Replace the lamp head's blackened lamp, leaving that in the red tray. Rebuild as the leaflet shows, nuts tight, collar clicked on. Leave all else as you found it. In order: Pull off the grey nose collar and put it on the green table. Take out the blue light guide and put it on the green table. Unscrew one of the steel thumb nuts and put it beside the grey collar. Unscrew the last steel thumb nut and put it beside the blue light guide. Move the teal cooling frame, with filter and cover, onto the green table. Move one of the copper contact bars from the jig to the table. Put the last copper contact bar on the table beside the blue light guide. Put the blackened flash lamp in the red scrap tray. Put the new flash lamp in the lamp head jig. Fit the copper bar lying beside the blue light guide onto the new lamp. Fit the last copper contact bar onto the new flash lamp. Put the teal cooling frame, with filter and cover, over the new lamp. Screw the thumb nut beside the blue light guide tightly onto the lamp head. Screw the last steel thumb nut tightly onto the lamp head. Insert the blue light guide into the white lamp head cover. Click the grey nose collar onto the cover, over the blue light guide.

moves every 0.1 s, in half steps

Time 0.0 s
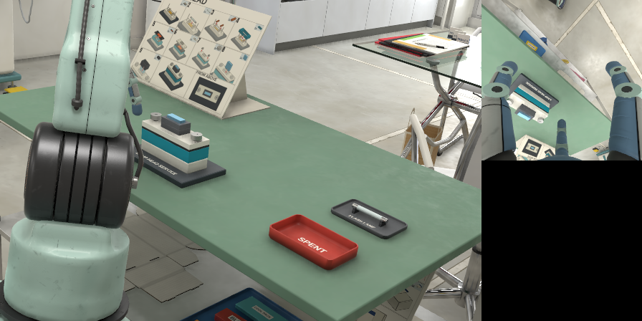C523 R449612568500600499414500551142t500418647i571541647m429541647e465511491

hold
B500502499
B501506496
B503511492
B505516488
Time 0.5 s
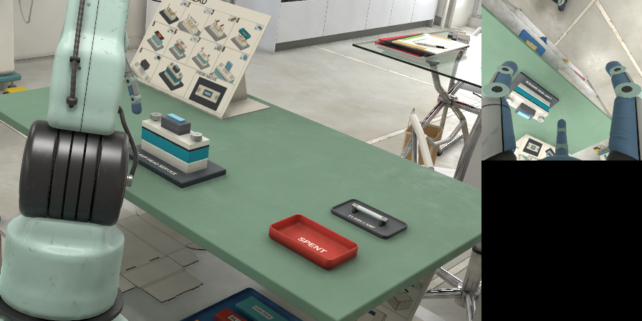C523 R449612571500600500415500552142t500418647i571541647m429541647e464511493

B506521485
B507526482
B508530479
B509533476
B509534475
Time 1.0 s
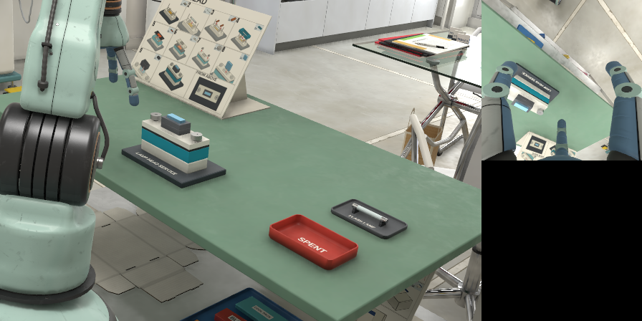C523 R447612584500600499419500559142t500418647i571541647m429541647e456511504

B509535475
B510536474
B510535475
B509534476
B508532477
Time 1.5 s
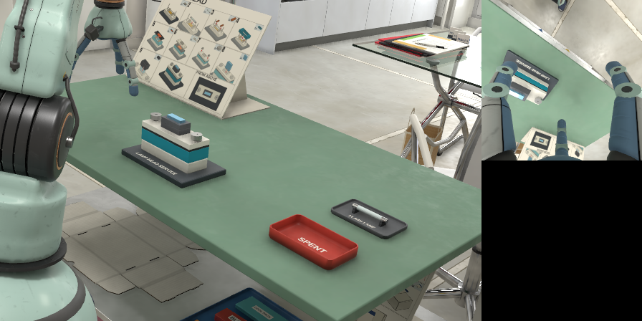C523 R446612600500600499425500566142t500418647i571541647m429541647e448511520

B508528479
B507524482
B505520486
B504516489
B503510492
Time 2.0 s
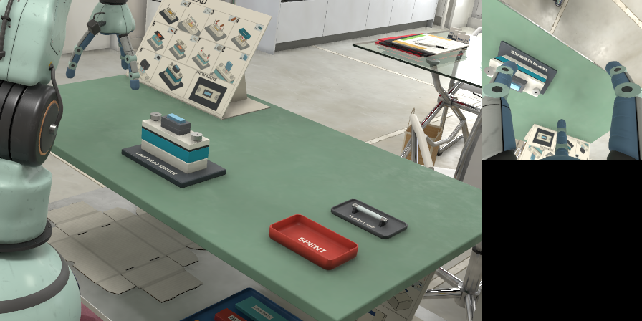C523 R446612609500600499429500570142t500418647i571541647m429541647e443511530

B501505496
hold
hold
hold
hold
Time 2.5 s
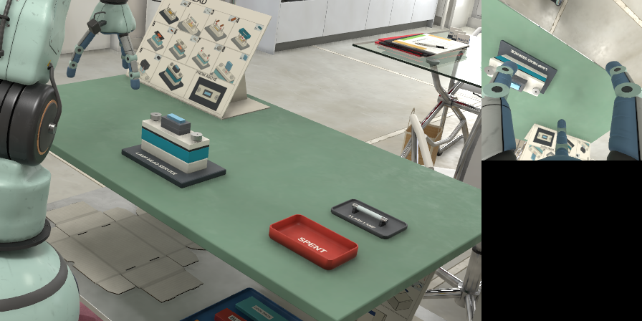C523 R446612609500600499429500570142t500418647i571541647m429541647e443511531

R515504503500548500500t500503500i497498500m503498500
R531510503500598500500t500512500i490494500m510494500
R539512503500616500500i490494500m510494500
R539512503501616502500t500510499i491495499m509495499
R538510505501616502500t500507499i491495499m509495499
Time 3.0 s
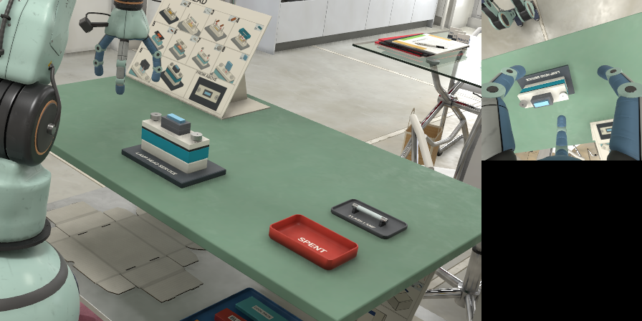C523 R455614610499600500512500599121t500431646i559534647m441534647e445513532

R538510505500618500500t500506500i490495500m510495500
R537510503500614500500t500506500i489494500m511494500
R537512503500616500500t500506500i489494500m511494500
R537512503500614500500t500507500i490494500m510494500
R538512505500616500500t500508500i490494500m510494500
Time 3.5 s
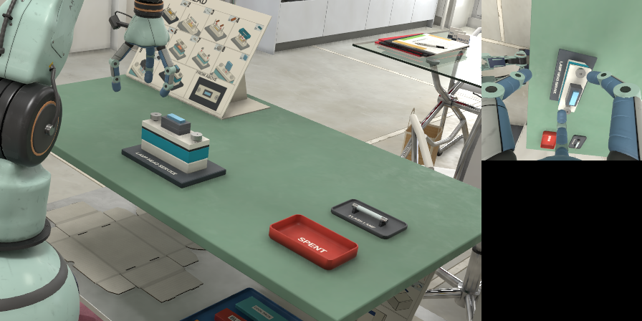C523 R465617611499600500594501535091t500441646i544525647m456525647e449515535

R539510503500618500500t500509500i490494500m510494500
R537510503500616500500t500509500i490494500m510494500
R537512503499616498500t500509500i490494500m510494500
R538512505499612498500t500511500i496497500m504497500
R544512505500578500500t500512500i496497500m504497500
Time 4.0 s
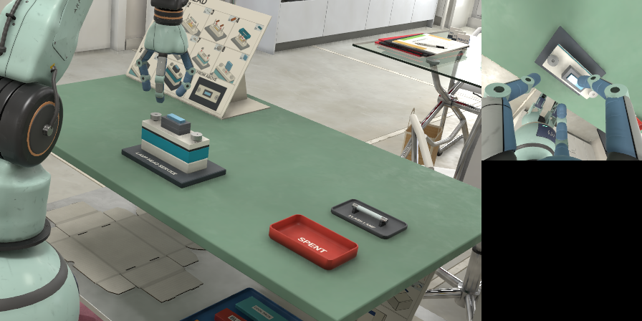C523 R476621612500600499578500437062t500456646i532518647m468518647e453518538

R545512504502540499500t500512500i497498500m503498500
R530508501502514499500t500501500i495498499m505498499
Rt500507498i486492496m514492496
Rt500503499i496498499m504498499
R500500500t500513497i489493496m511493496
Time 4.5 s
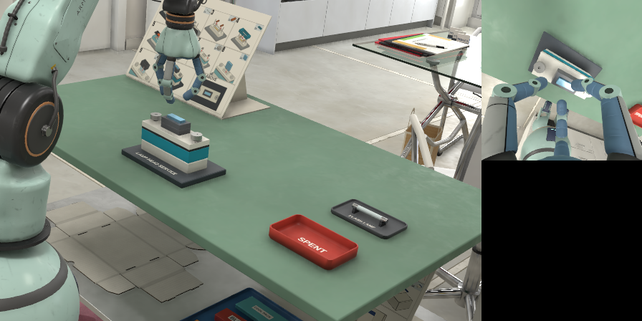C523 R481622613500600500570500429041t500467645i522513645m478513645e455520539

Rt500500501i503502501m497502501
Rt500499501i507504502m493504502
Rt500496502
hold
hold
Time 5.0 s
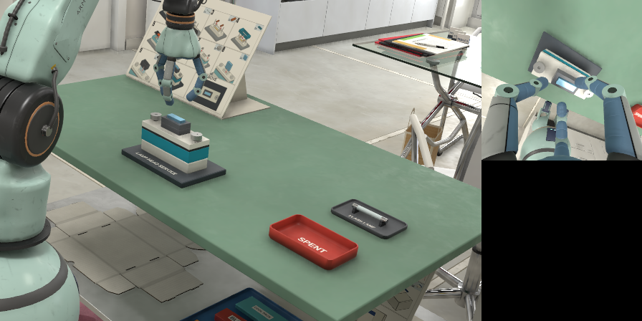C523 R481622613500600500571500429049t500467646i528516646m472516646e455520539

R497520497
R496542493
R496550493
R499546496
R500542497
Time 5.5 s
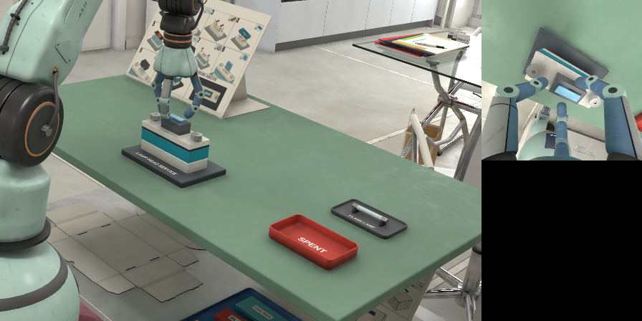C523 R480633611500600500571500429050t500467646i529516646m471516646e456522541

R499536498t500506500i495497500m505497500
R500520500t500512500i490494500m510494500
hold
Rt500505498i493496497m507496497
Rt500512494i484491492m516491492
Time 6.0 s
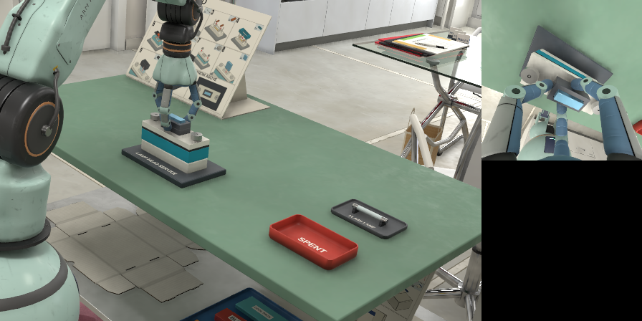C523 R480636611500600500571500429035t500475647i522512646m478512646e457524543

Rt500520490i475486485m525486485
Rt500521490i474486485m526486485
hold
hold
R500492500
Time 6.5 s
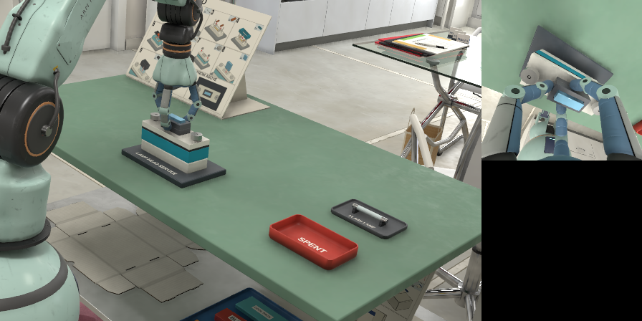C523 R480637611500600500571500429031t500477646i521511646m479511646e457524543

R500484500
R499480498
R499478498
R500468500
R504458499
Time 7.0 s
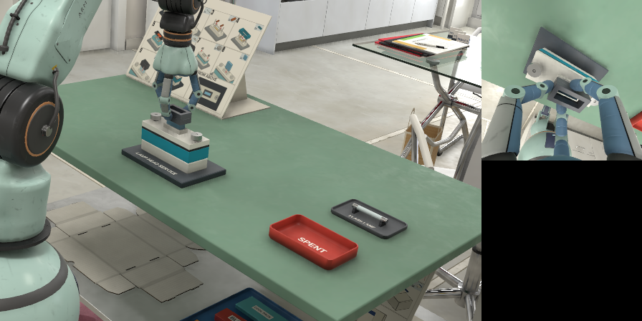C523 R480629611500600500571500429031t500477645i521511645m479511645e456521541

R525456495
R552462490
R585482486
R608506482
R618520482499500498500
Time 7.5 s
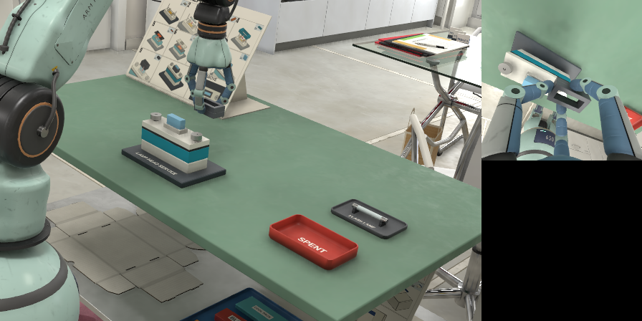C523 R500625608500600500570501429031t500477645i521511645m479511645e462522539

R614530480
R605554482
R589578485
R579592488
R566594489
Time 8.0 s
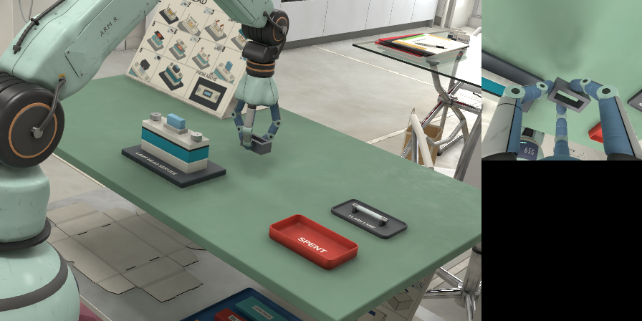C523 R526643603500600500571500429030t500479645i521511645m479511645e477536543

R548586491
R527570495t500515493i474489485m526488485
R512550498
R503532500t500511495i479491490m521491490
R500514500t500504498i493497497m507497497
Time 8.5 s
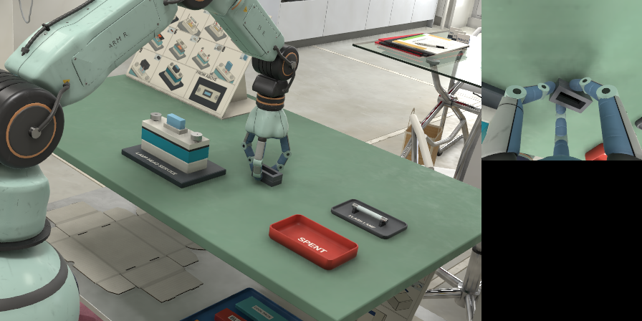C523 R531658602500600500571500429028t500480644i521510645m479510645e484546547

Rt500499500i501500500m499500500
Rt500497500i503501500m497502500
Rt500495500i504502500m496502500
Rt500491501i505504501m495504501
Ri504504501m496504501
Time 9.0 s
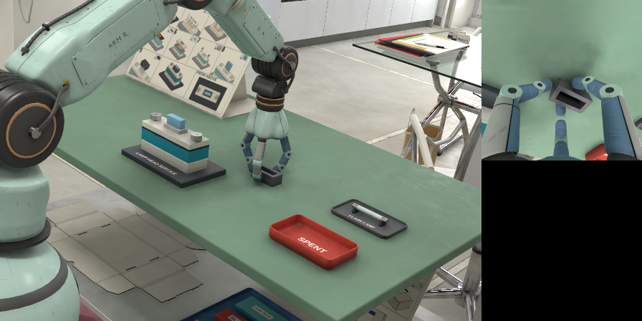C523 R531658602500600500571500429039t500474645i525512646m475512646e483546547

hold
Rt500497501m499502500
hold
Ri500501500
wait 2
R500482500
R496456501t500504500i496498500m504498500
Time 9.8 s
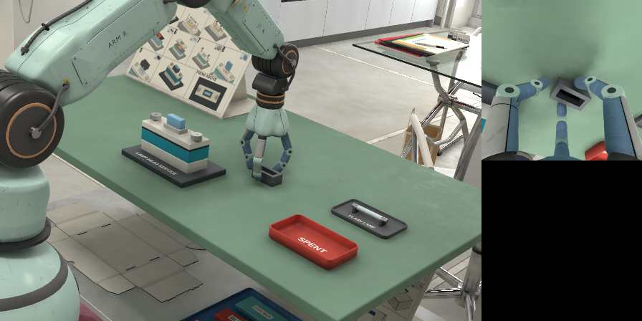C523 R531655602500600500570500429047t500468646i527516646m472516646e483546547

R480426504
R461404507t500504500i496498500
R440400509t500504500i496498500m504498500
R419404513t500504500i496498500m504498500
R399430517t500504500i497498500m504498500
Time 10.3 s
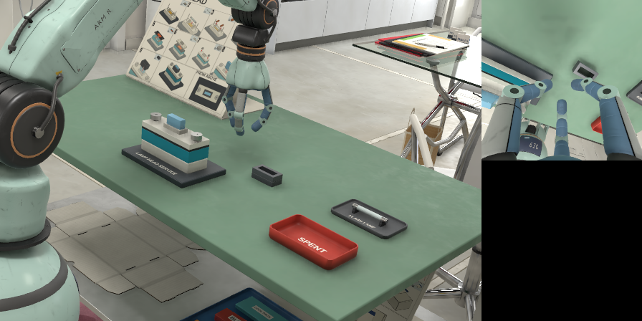C523 R516630605501600500571500429034t500475646i521513647m478513646e472530541

R385456521t500505499i494496498m506496498
R376482523t500501500i499499500m501499500
R373494523t500507497i491495496m508495496
R388500519t500499501i502501501m499501501
R409500516i502501501
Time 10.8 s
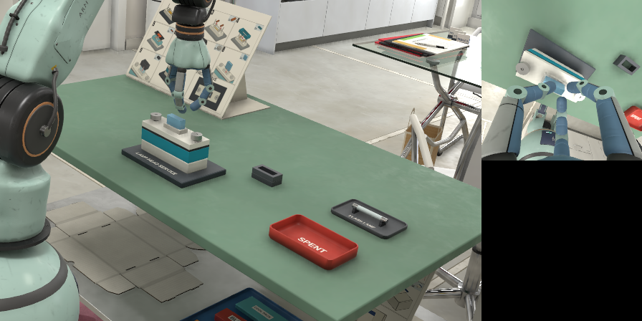C523 R484627610501600500571499429023t500480645i516510645m483510645e458521539

R447500511
R483500504
hold
R502500499
hold
hold
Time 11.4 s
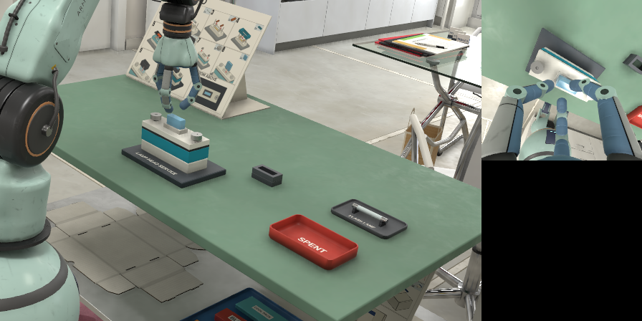C523 R480626611501600500571499429029t500477647i519511646m481511646e455520540

R500518500
R500536500
R500538500
R500530500501502502500t500506500i495497500m504497500
R502516499t500512500i490494500m510494500
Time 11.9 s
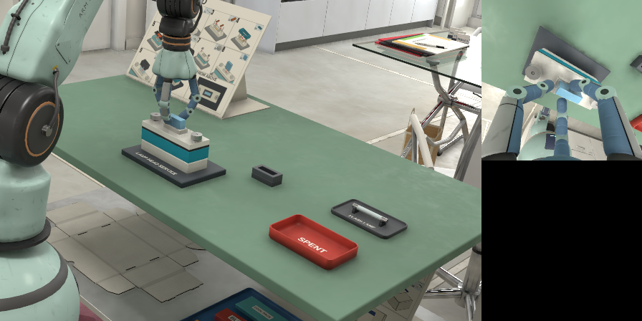C523 R480634611500600500570500429028t500478647i519511646m481511646e456523542

R502504499500500500500
R500500500t500504498i495497498m505497498
Rt500505496i492496495m507496495
Rt500507495i490495494m509495494
Ri491495495
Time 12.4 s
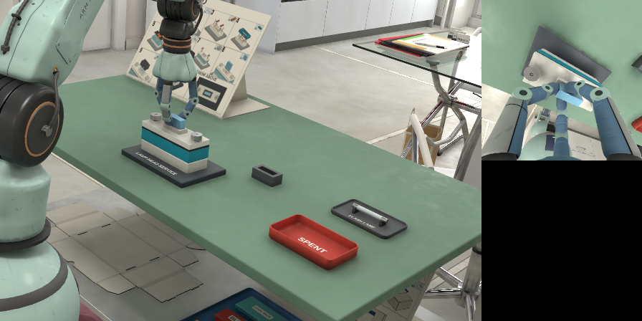C523 R480634611500600500570500429014t500486646i513507646m487507646e457523543

R500500500
Ri491495495
Rm509495495
Ri490495495
R500498500t500507497m510495495
R500488500i490495494
R500476500
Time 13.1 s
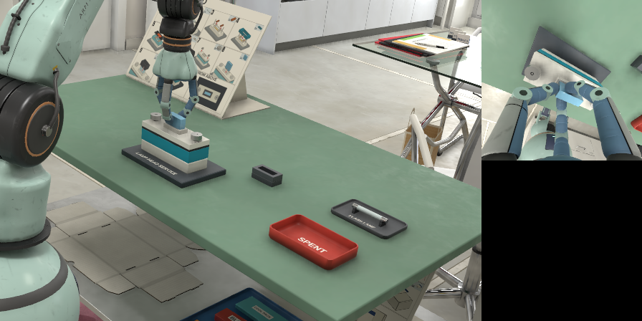C523 R480633611500600500570500429013t500486646i513507646m487507646e456523542

R500466500i489494494
R496462501m511495494
R475462511t500508496i488494493m512494493
R450462524
R417478538
